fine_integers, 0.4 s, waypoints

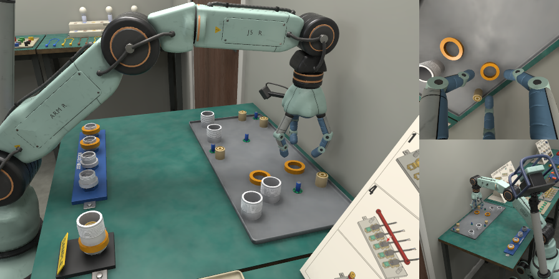R 613 -78 65, 0 1 -100, 96 26 0, 61, tips 0 -38 146, 33 19 146, -34 20 146. Base. Camera 237 -691 444, 23 86 -46, 97 -26 0
61265,-7806,6546,-19036,-24914,-39,6102,0,-3824,14636,3325,1899,14640,-3370,1964,14636,0,0,0

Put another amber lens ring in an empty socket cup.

61212,-7624,1826,-19028,-24924,-42,6095,0,-3900,14625,3307,1884,14643,-3299,1923,14639,-14,10,-1
